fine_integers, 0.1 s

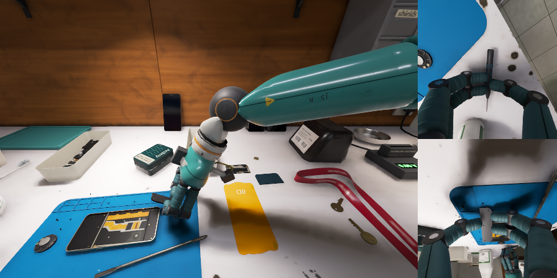R 427 77 766, -7 50 -86, -99 -12 1, 12, tips 0 -16 130, 12 13 131, -12 13 131. L 298 374 756, 2 -1 -100, -76 65 -2, 2, tips 0 12 130, 12 -8 131, -12 -8 131. Base. Head -1 29. Camera 199 -1 1047, 88 -1 -48, -1 -100 0
42683,7652,76589,-20467,18265,5672,1221,0,-1642,13021,1151,1295,13083,-1152,1283,13095,29763,37425,75618,-13175,28400,-208,209,0,1151,12979,1151,-774,13070,-1152,-762,13092,0,0,0,-102,4976

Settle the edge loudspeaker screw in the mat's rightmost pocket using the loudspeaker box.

42780,7351,76589,-20468,18265,5669,0,0,-1284,12880,1151,1078,12989,-1151,980,12922,29761,37429,75622,-13177,28400,-208,12,0,710,12696,1152,-279,12774,-1151,-270,12807,6,-14,-1,-102,4946
